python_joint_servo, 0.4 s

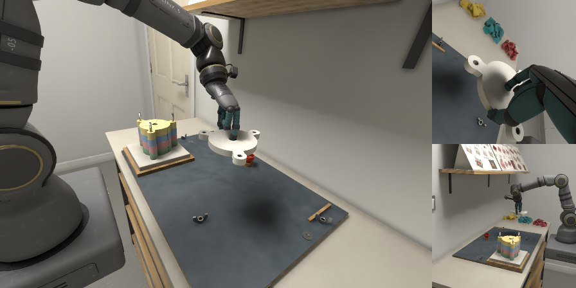R joints -16 11 -9 101 -34 82 116, 435 -53 231, 0 0 -100, -17 -99 0, 22, tips 13 18 104, 13 69 105, 6 37 53. Torso joints 570. Base. Camera 169 -379 409, 53 72 -45, 82 -57 5
arm.servo_j([-0.279, 0.192, -0.158, 1.757, -0.590, 1.434, 2.020])
arm.gripper.move(0.022)
arm.move_thumb(0.013, 0.018, 0.104)
arm.move_index(0.013, 0.069, 0.105)
arm.move_middle(0.006, 0.037, 0.053)
torso.move(0.570)
base.move(0.000, 0.000, 0.000)

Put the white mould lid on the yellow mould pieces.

arm.servo_j([-0.445, 0.185, 0.006, 1.754, -0.674, 1.318, 1.848])
arm.gripper.move(0.007)
arm.move_thumb(0.015, 0.040, 0.098)
arm.move_index(0.015, 0.045, 0.100)
arm.move_middle(0.006, 0.037, 0.054)
